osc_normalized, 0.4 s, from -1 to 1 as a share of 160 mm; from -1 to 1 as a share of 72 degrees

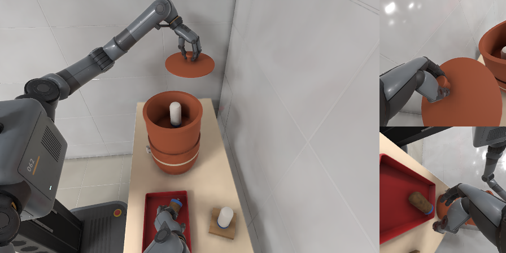R 480 -173 139, 45 46 -77, -65 76 7, 56, tips 17 10 123, 27 83 125, 6 83 125, -13 40 67. L 656 426 428, 8 -6 -100, -81 58 -10, 19, tips 17 -29 123, 25 -65 125, 6 -64 124, -14 -58 121. Camera 471 -431 908, 15 66 -74, 98 -20 2

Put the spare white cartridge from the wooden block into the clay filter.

[0.333, -0.020, 0.225, -0.080, 0.156, -0.147, -0.17, 0.000, 0.000, 0.000, 0.000, 0.000, 0.000, 0.000, 0.000, 0.000, 0.000, 0.000, 0.000, 0.000, -0.001, 0.000, 0.000, 0.000, 0.000, 0.91, 0.000, 0.000, 0.000, 0.000, 0.000, 0.000, 0.000, 0.000, 0.000, 0.000, 0.000, 0.000]
